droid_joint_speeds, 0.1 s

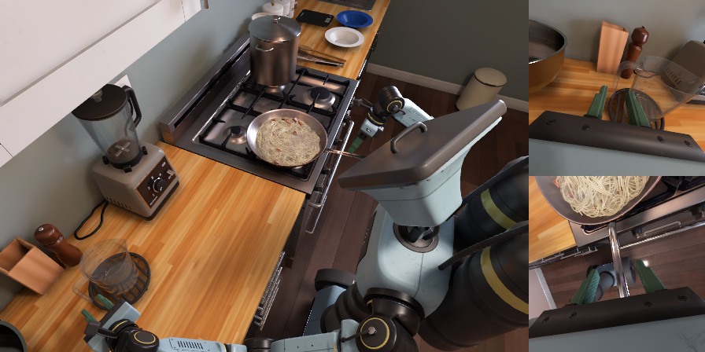R joints -46 61 82 140 -75 104 33, 219 -412 1053, 30 22 -93, -6 -97 -24, 65. L joints 45 17 18 76 39 -62 148, 689 417 1036, 93 -19 -32, -19 -98 4, 33. Torso joints 264. Camera 215 461 1879, 23 -57 -79, -92 -40 2

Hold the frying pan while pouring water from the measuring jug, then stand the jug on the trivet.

[0.08, 0.13, 0.16, -0.11, 0.19, 0.16, 0.08, 0.41, -0.02, 0.05, 0.04, 0.25, -0.01, -0.22, 0.14, 0.70, 0.000]
